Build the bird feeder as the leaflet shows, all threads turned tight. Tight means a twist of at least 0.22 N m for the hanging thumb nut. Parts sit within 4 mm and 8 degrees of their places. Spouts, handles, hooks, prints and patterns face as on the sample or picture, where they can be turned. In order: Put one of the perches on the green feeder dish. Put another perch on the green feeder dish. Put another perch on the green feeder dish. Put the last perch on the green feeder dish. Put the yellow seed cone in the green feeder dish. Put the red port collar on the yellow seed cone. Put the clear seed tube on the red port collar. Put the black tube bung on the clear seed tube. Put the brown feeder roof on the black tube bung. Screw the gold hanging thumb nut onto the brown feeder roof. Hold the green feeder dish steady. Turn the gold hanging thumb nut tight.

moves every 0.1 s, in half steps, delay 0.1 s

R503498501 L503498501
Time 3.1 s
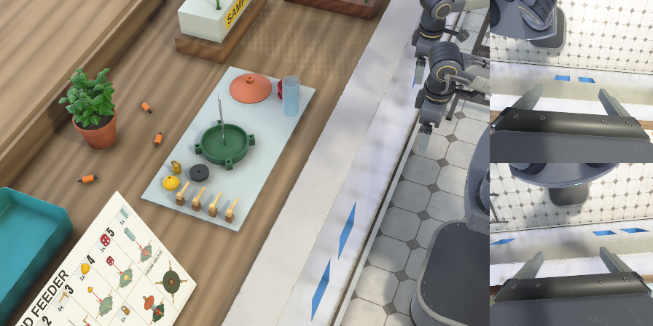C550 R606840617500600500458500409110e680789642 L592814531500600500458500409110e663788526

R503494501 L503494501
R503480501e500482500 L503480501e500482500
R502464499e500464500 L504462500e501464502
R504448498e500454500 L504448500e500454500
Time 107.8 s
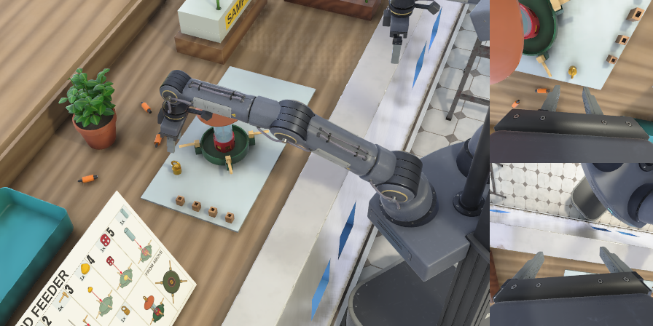C550 R586828628500600500483500401110e661773605 L425863569483599504475500403044e508809538

L499548498
L504522498
L504506498
hold
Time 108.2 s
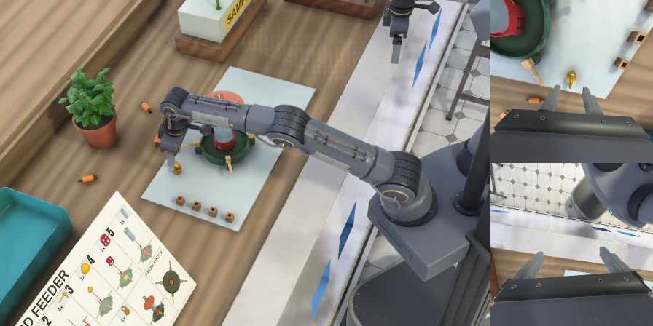C550 R586828628500600500483500401110e661773605 L424873569483598504475500403044e507810538

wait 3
L503496501
hold
L505496502
L504496500
hold
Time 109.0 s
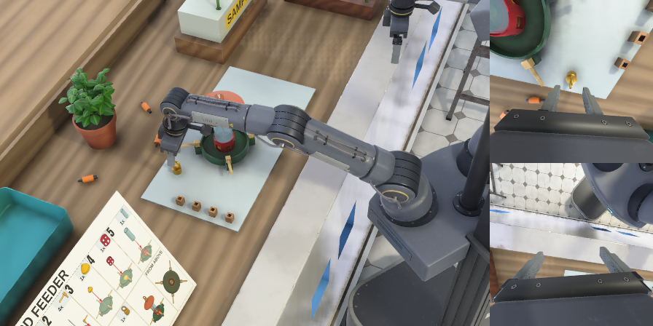C550 R586828628500600500483500401110e661773605 L424873569483598504475500403044e507809538

hold
L504510500
L504522500
L504534498
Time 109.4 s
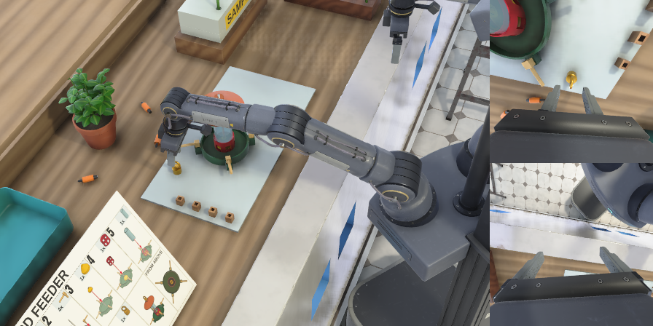C550 R586828628500600500483500401110e661773605 L424874569483598504475500403044e507810538

L502536499
L504540500e490514494
L503536501
L504534498
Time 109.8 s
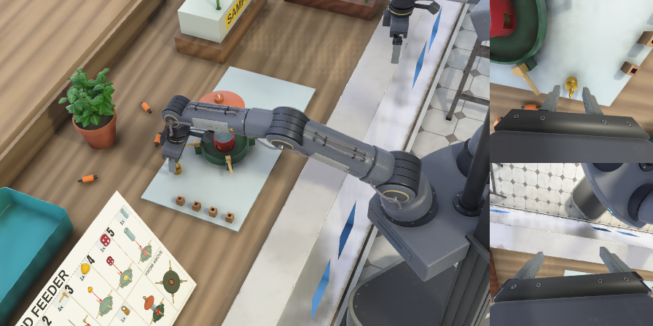C550 R586828628500600500483500401110e661773605 L424882569483599504475500403044e505812537

L504526498
L504514500
hold
hold
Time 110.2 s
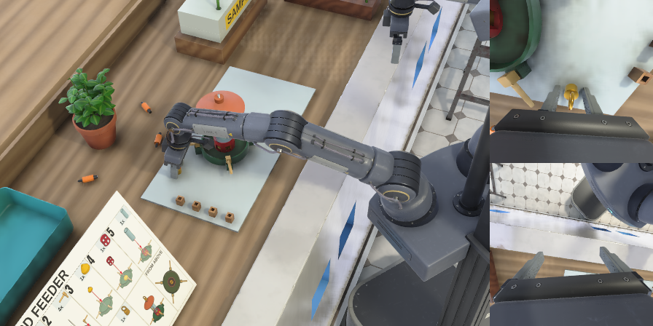C550 R586828628500600500483500401110e661773605 L424887569483598504475500403044e505813536

L502496499500500500475
hold
hold
hold
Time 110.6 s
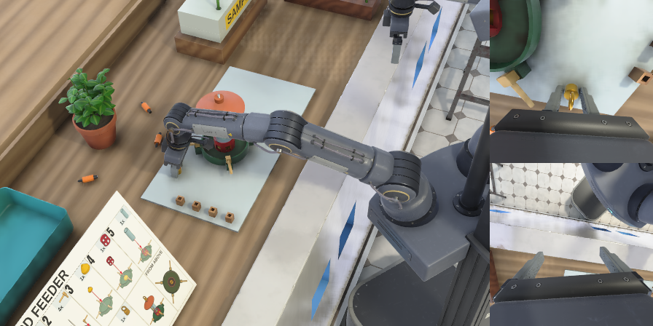C550 R586828628500600500483500401110e661773605 L424887569483599504475500403027e505813537

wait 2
R502500499501500502460 L504494500
R491506496500498504460 L504482500
R474514489501496506460 L502464499500498500500
R447526481501494511500 L502436499500490500500
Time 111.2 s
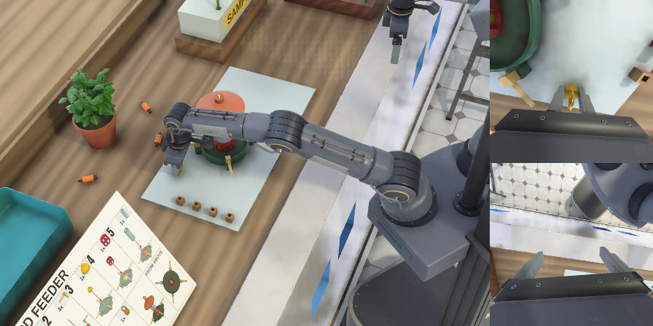C550 R584829627498600500484500401104e660773605 L424885569483599504475500403026e505812537

R423536475502492517460 L504414498500480500500
R410544471501490520460 L511396499500470500500
R405546467502490521469 L515390499500466500500
R403546468502490521500 L523392497500466500500
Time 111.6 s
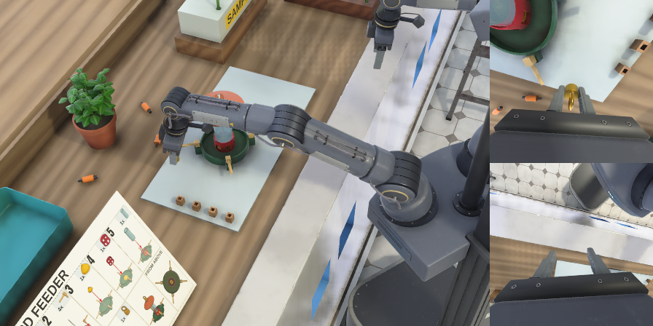C550 R568837622488599501490500401047e651775606 L425868569483599502491500400026e509808539

R401546467502490521500 L530392497500466500500
R403546468501490522500 L538396498498466501500
R403546468501490522500 L546398501498466501500
R401546467501490522500 L553400501500468500500
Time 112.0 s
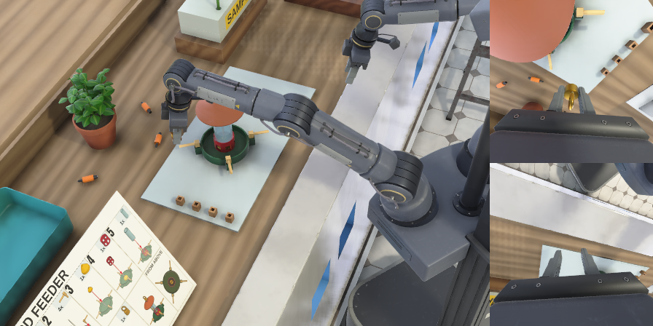C550 R550846616475597501496500400037e642777607 L430849569483598498512500401026e512803541

R402544466501490522500 L556404504500468500500
R400546465499490523500 L562406510500468500500
R403544468499490523500 L565416520500466500500
R402544469499488523500 L569436536500466500500
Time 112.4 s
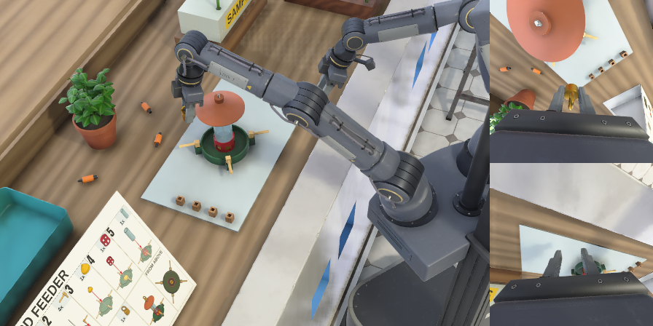C550 R526857609460591498504499400037e625785607 L442827570483598493538500407026e520794544

R403542468501490522500 L568462547499466498500
R402544469499490523500 L561486563500464500500
R401544464499490523500 L551504575500464500500
R406542469498490522500 L539524568500470500500
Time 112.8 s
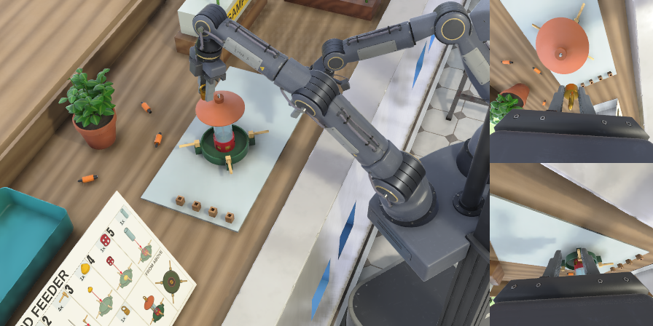C550 R506866602447584494512500401037e611795607 L454820581486598489560500420026e525792550

R413540469497490520500 L529536555502476499500
R435530476497492515500 L519540531502486499500
R460516485498496510500 L510534510e497498490
R480504492499498507500 L506518499
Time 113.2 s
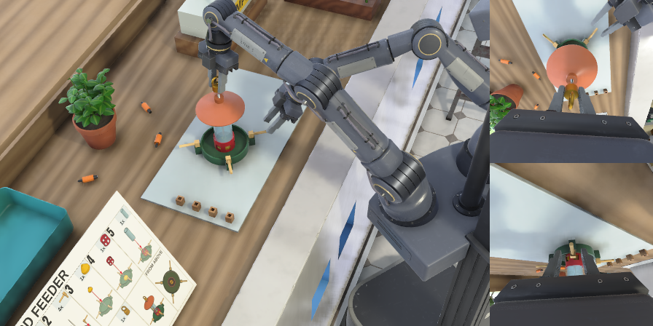C550 R490874597438578489518500402037e601806607 L459828591488598487571499430026e526791552

hold
hold
hold
hold
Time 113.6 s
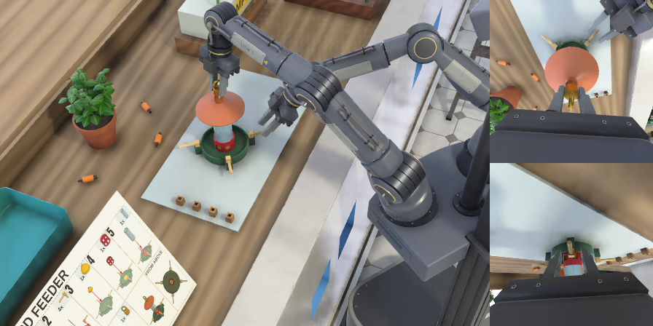C550 R488875596437576488518500402037e600807607 L459829591488599488571500430026e526791551

hold
R504498500
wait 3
L504500498
L504504498
L504508498
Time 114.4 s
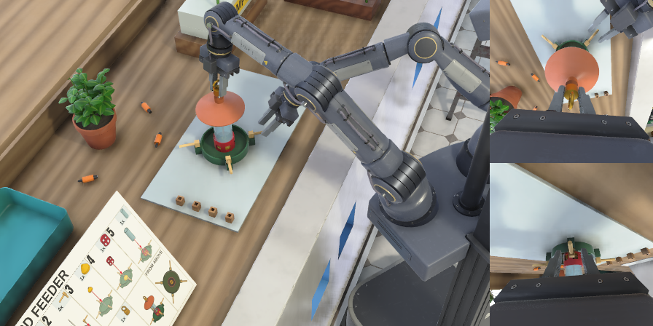C550 R488875596437576488518500402037e600806607 L459830591488599488571500429026e526791551

L504508498
L504508498
L504510500
hold
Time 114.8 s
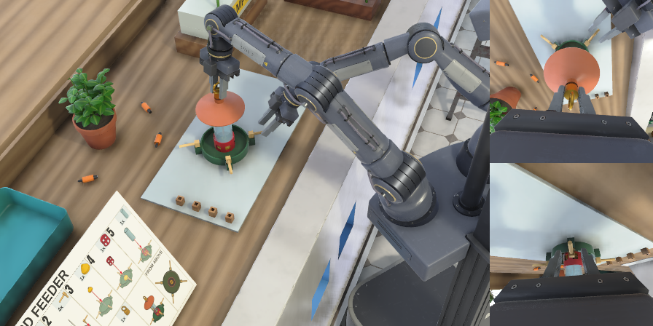C550 R488875596437576488518500402037e600806607 L459832591488599488571500430026e526790550

hold
hold
R497506499 L504500500500514500500
R490514498 L503500501500530500500
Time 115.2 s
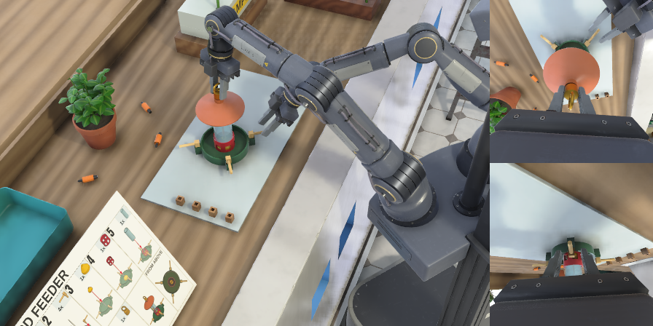C550 R488875596437576488518500402037e600807607 L459832591487599488569500427026e527790549

R481524494 L503500501500538500500
R475528495 L503500501500540500500
R475532495 L503500501500540500500
R478526496 L503500501500540500500
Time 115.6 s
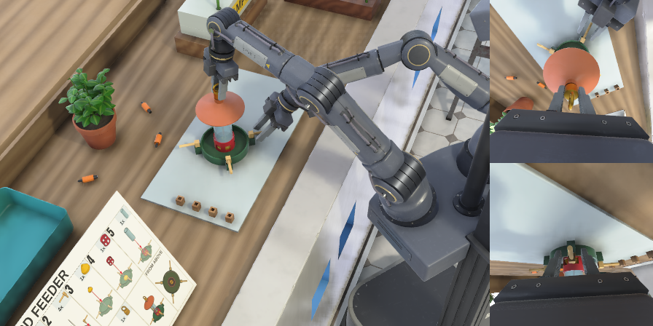C550 R483881595437577488518500402037e595814606 L459832591485599492546500411026e528788546

R484520495 L503500501500538500500
R488516495500500500477 L504500500500538500500
R494508497 L504500500500538500500
L504500500500538500500
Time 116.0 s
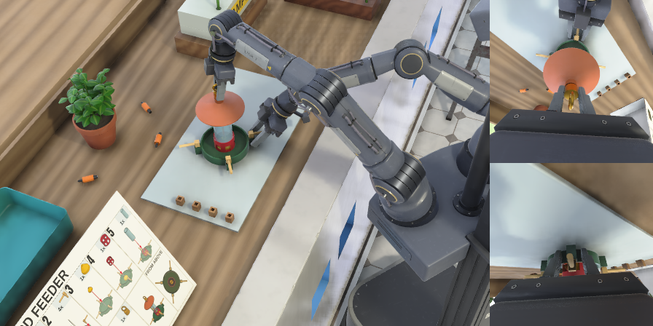C550 R479885595437577488518500402037e593818605 L459832591483599496524500403026e528787544

L504500500500538500500
L504500500500540500500
L504500500500540500500
L504500500500536500500
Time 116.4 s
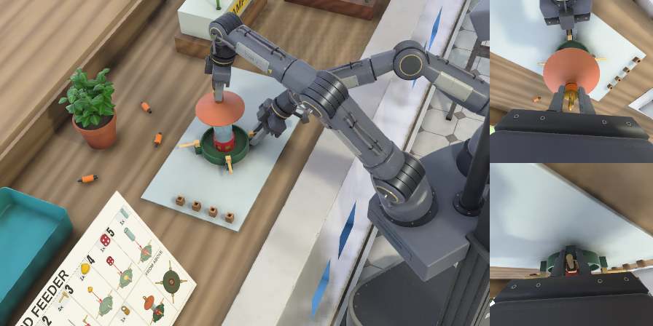C550 R479885595437577488518500402019e592819604 L459832591483598501493500400026e529786540

L504500500500524500500
hold
hold
L504500500500500500515
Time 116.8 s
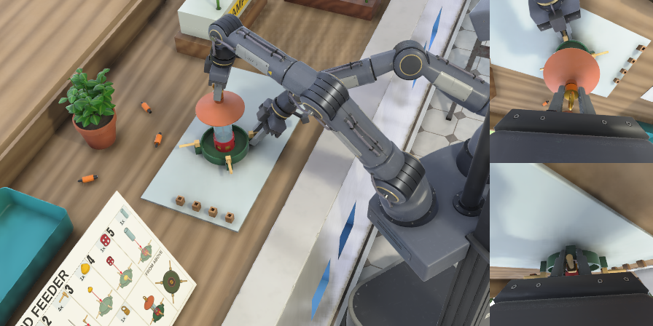C550 R479885595437577488518500402019e592819604 L459832591483598503483500401026e529786539

hold
hold
hold
L504498498500498500500
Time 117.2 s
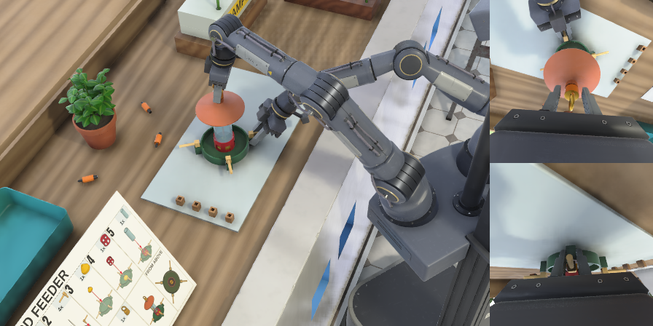C550 R479885595437577488518500402019e592819604 L459833591483599503483500402041e529786539

L504498498500496496500
L504496498500494491500
L502496499499490485500
L504496500496488480500
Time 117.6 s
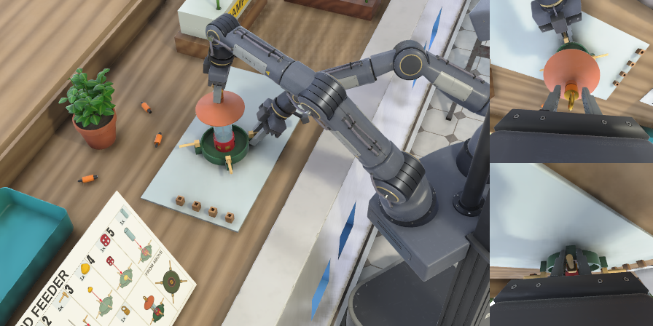C550 R479885595437577488518500402019e592819604 L459832591489599502487501401041e526788542

L504498500497488481500
L504496500500484487500
L504496498501456493500
L504498498501432497500
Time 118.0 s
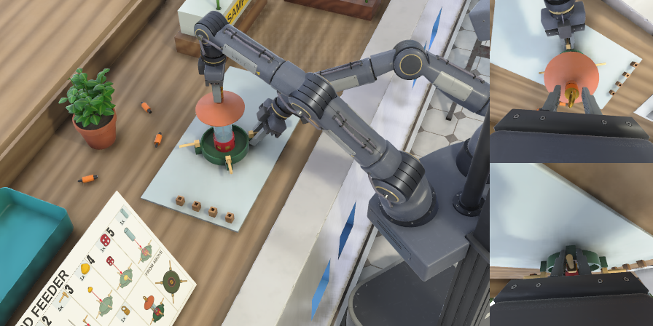C550 R479885595437577488518500402019e592818604 L459832591499600500498500400041e522793547

L504498500500446500500
hold
hold
L504498498500500500477
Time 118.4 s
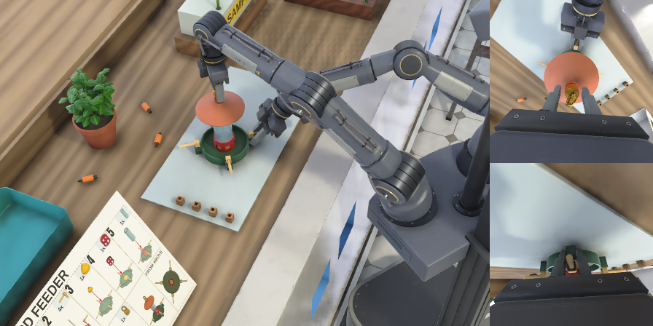C550 R479885595437577488518500402019e592819604 L459832591500600500528500404041e522793548

hold
hold
hold
hold
hold
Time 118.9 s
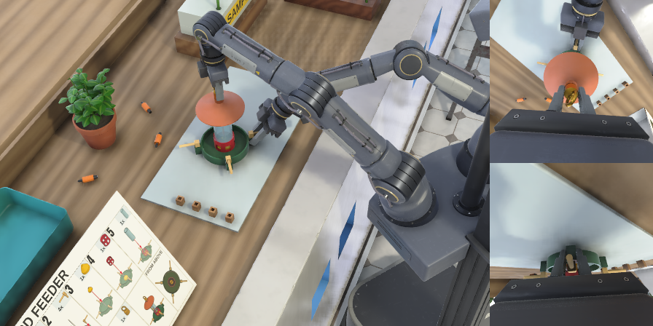C550 R479885595437577488518500402019e592819604 L459832591500600500528500404026e522793548

L503498501500508500500
L504498500500544500500
L504498500500582500500
L504498500500604500500
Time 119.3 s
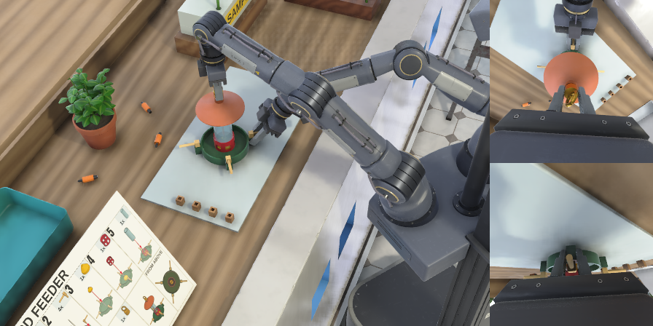C550 R479885595437577488518500402019e592819604 L459832591500600500499500400026e522794548

L504498500500608500500
L504498500500608500500e487510493
L504498498500608500500
L504498498500608500500
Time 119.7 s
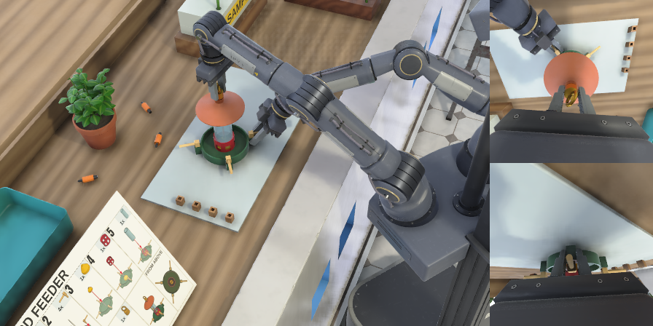C550 R479885595437577488518500402019e592819604 L459832591500600500430500428026e520795546

L504498498500610500500
L504498498500610500500
L504498498500608500500
L504498498500608500500
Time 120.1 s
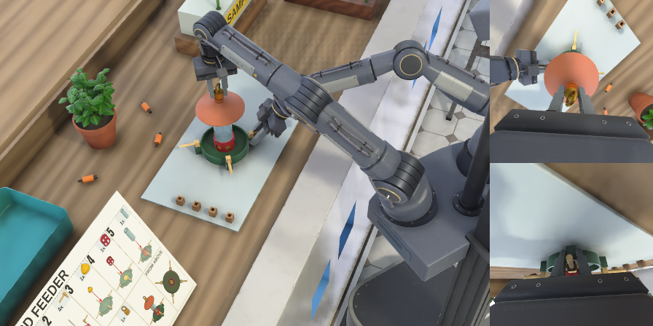C550 R479885595437577488518500402019e592819604 L459832591500600500400500497026e519795545

L504498498500608500500
L504498498500610500500
L504498498500610500500
L502498499500610500500
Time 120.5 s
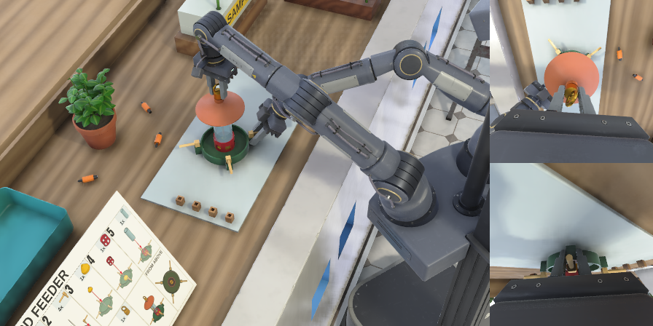C550 R479885595437577488518500402019e592819604 L459832591500600500427500568026e519796544

L502498499500606500500
L504498498500606500500
L504498498500610500500
L504498498500610500500e489512497
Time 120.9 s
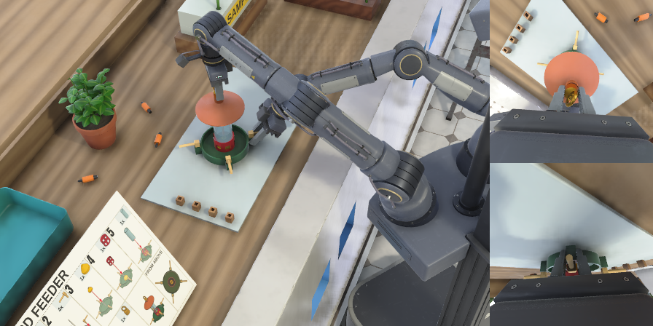C550 R479885595437577488518500402019e592819604 L459832591500600500494500600026e518797544

R504498500500500500500 L502498499500602500500
L502498499500566500500
hold
hold
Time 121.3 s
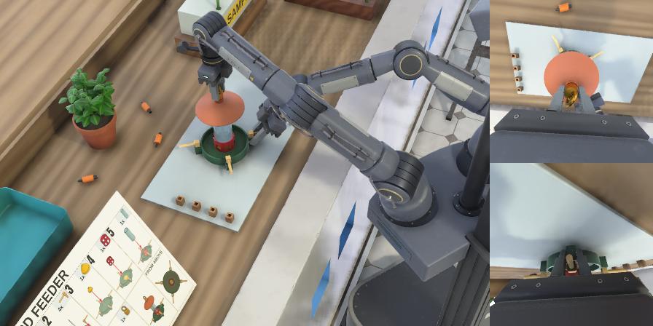C550 R479885595437577488518500402019e592819604 L459832591500600500542500591026e516798543

L504498500501500502500
hold
hold
L503498501500500500515
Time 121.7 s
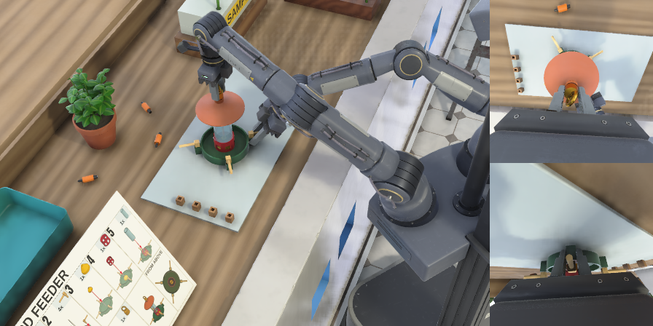C550 R479885595437577488518500402019e592819604 L459832591500600500542500591026e517798543

hold
hold
hold
hold
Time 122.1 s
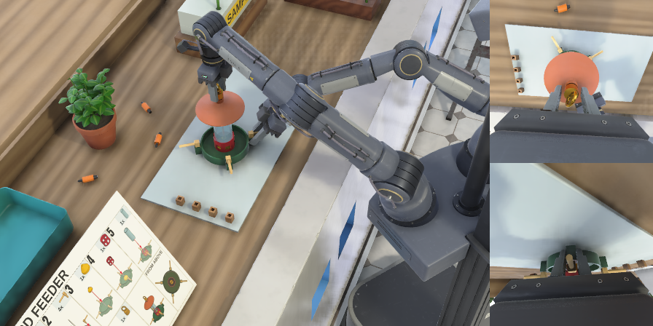C550 R479885595437577488518500402019e592819604 L459832591500600500542500591041e516798543

hold
L504498498500492500500
L504498498500454500500
L504498500500414500500
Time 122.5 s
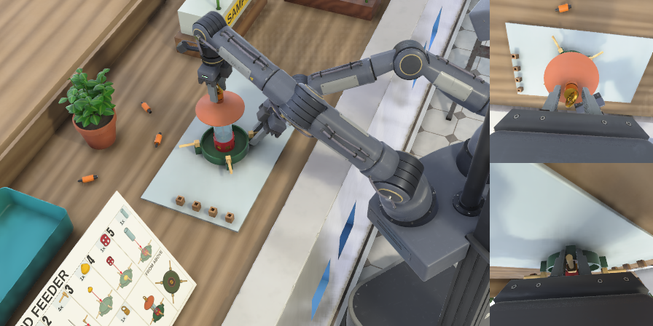C550 R479885595437577488518500402019e592818604 L459832591500600500531500595041e517798543

L504498500498392501500
L506498499500386500500
L504498498501388502500
L504498498501386502500
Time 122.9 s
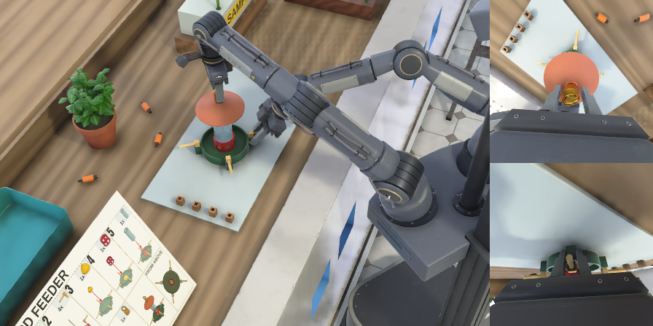C550 R479885595437577488518500402019e592819604 L459833591500600500455500589041e518796544

L504498500500384500500
L504498500500386500500
L504496498500388500500
L504496498500386500500e498504505
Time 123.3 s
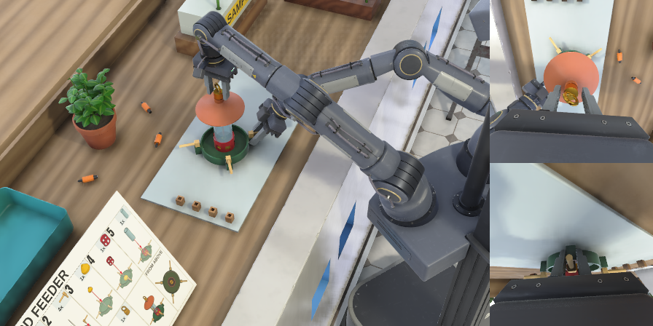C550 R479885595437577488518500402019e592819604 L459832591500600500404500529041e519795545

L505498497500386500500
L504500498500384500500
L504498500500384500500
L504498500500386500500
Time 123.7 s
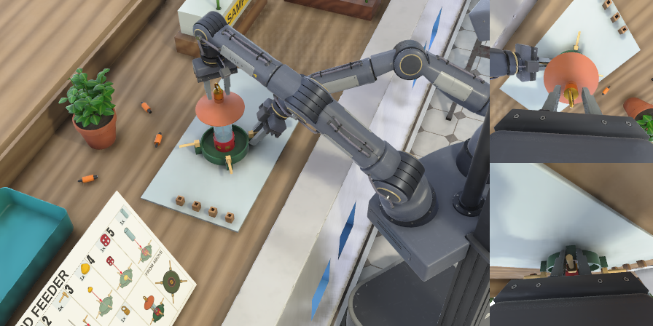C550 R479885595437577488518500402019e592819604 L459832591500600500409500459041e520795545

L504498500500388500500
L504498498500386500500
L504498498500386500500
L504498498500386500500
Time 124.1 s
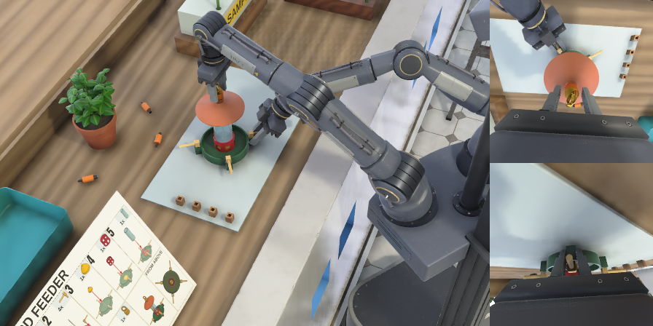C550 R479885595437577488518500402019e592819604 L459833591500600500475500403041e521794547

L504496498501386502500
L504496500501388502500
L504498500500388500500
L504500500500386500500
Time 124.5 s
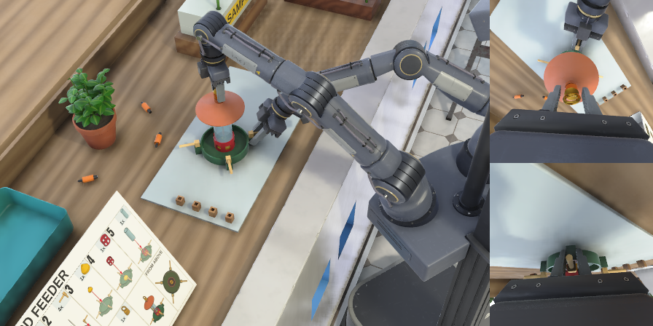C550 R479885595437577488518500402019e592819604 L459832591500600500553500415041e523793549

L504498500500386500500e498502505
L504498498500388500500
L504498498500386500500
L504498498500384500500
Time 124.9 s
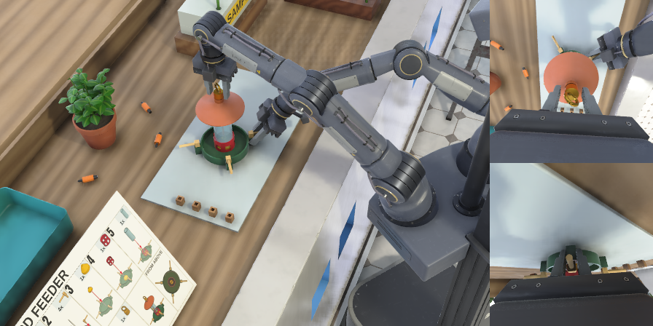C550 R479885595437577488518500402019e592818604 L459833591500600500595500470041e523793549

L504496500501386502500
L504498498501390502500
L504498498500406500500
L504498498500422500500
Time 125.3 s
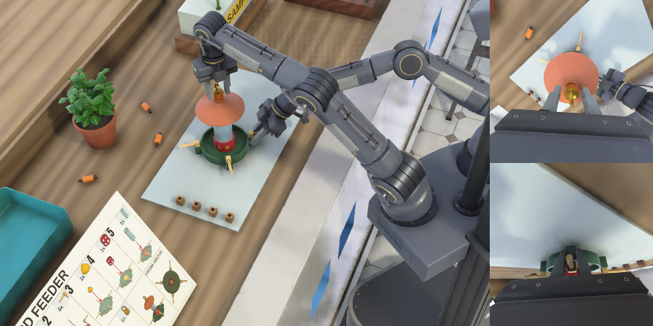C550 R479885595437577488518500402019e592818604 L459832591500600500588500547041e524792551

L504498500500432500500
L504498500500450500500
L504498500500476500500
hold
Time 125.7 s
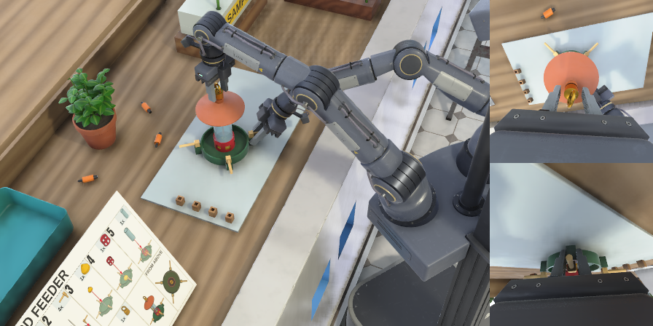C550 R479885595437577488518500402019e592818604 L459832591500600500562500578041e525792552

L504498498500500500477
L504498498
hold
hold
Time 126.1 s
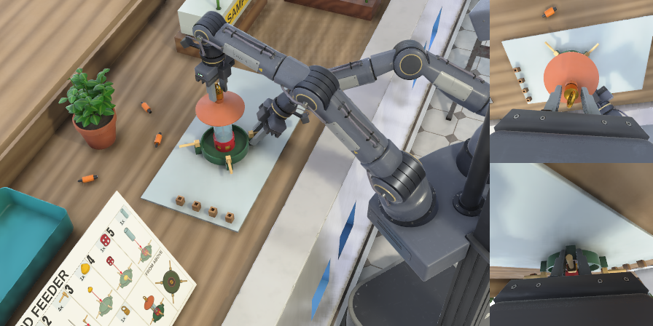C550 R479885595437577488518500402019e592818604 L459833591500600500561500579027e525792552

hold
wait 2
L504498500501528502500
L504498500501574502500
L504498498500606500500
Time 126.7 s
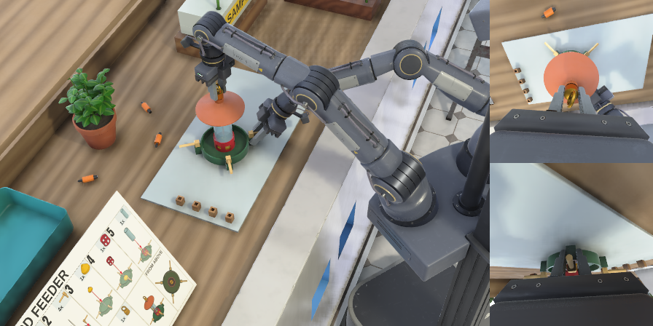C550 R479885595437577488518500402019e592818604 L459833591500600500571500570026e525792551

L504498498500616500500
L504498498500616500500
L504498498500616500500
L504498498501618502500
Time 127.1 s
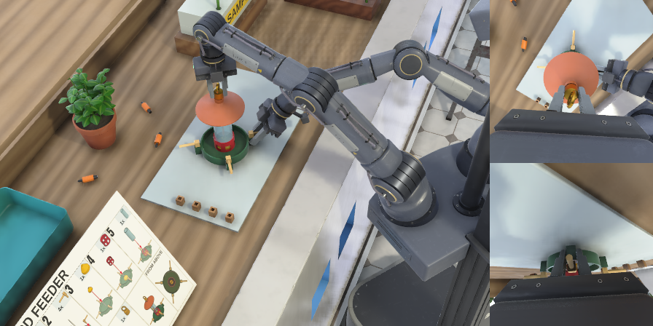C550 R479885595437577488518500402019e592819604 L459833591500600500600500497026e524793550

L504498498501618502500
L502498499500616500500
L502498499500618500500
L502498499501618502500
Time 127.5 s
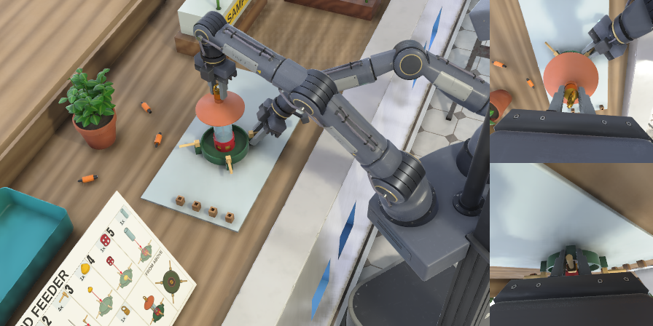C550 R479885595437577488518500402019e592819604 L459833591500600500565500424026e523793549

L502498499501618502500
L502498499500618500500
L502498499500618500500
L502498499500618500500
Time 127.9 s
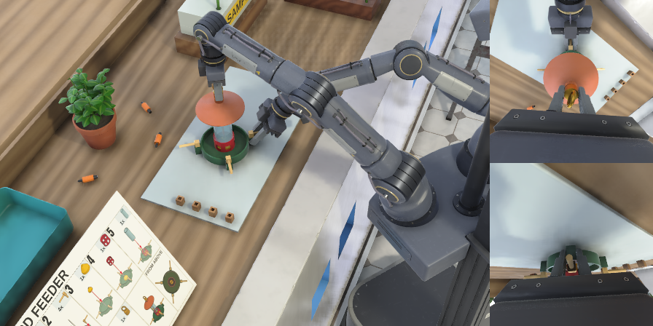C550 R479885595437577488518500402019e592819604 L459833591500600500498500400026e522793548

L502498499500616500500
L503498501500616500500
L503498501501618502500
L503498501501620502500
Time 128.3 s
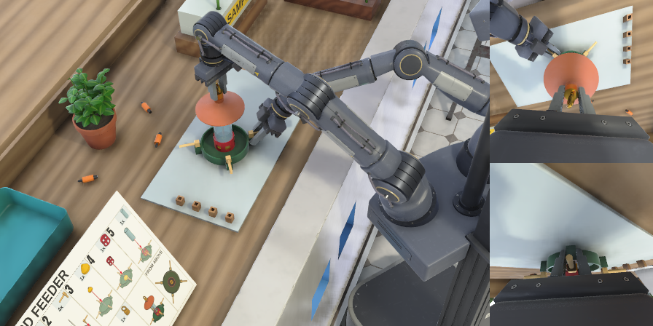C550 R479885595437577488518500402019e592819604 L459833591500600499418500442026e521794546

L503498501500616500500
L503498501500618500500
L503498501500616500500
L503498501500618500500
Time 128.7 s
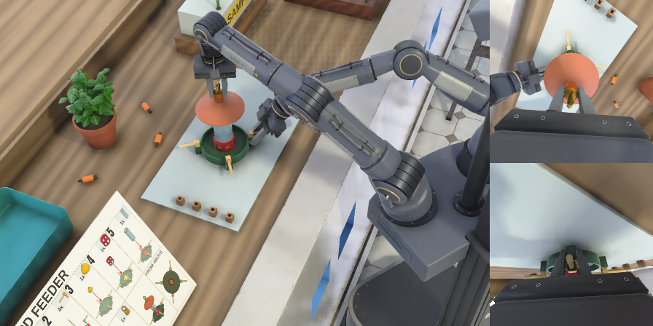C550 R479885595437577488518500402019e592819604 L459833591500600500402500522026e520795545

L504498500500616500500
L504498500500620500500
L504498500500616500500
L504498500500618500500
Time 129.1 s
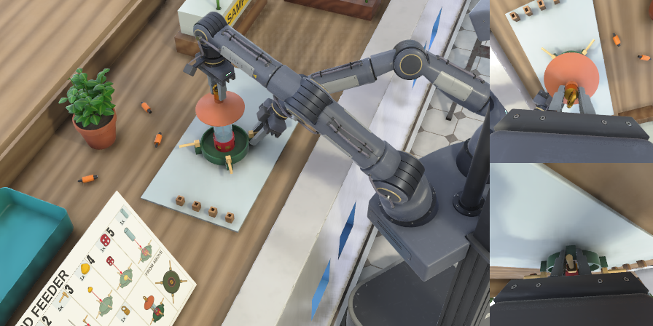C550 R479885595437577488518500402019e592818604 L459833591500600500451500587026e519795544

L504498500500614500500
L504498500500588500500e488512499
L504498500500544500500
hold
